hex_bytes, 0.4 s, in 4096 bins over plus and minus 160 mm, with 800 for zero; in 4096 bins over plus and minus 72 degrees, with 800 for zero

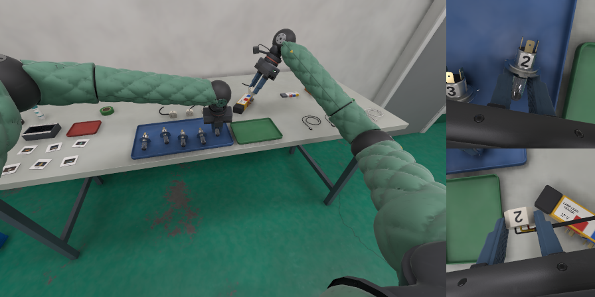R 137 358 786, -49 86 -13, -32 -4 95, 34. L -27 477 645, -5 94 33, 99 1 13, 19. Camera 501, 0 68 74, 100 0 0

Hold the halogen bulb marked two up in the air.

80D7FA8017FE8007F6C6F8B77FE5FD7D57E988DFFF
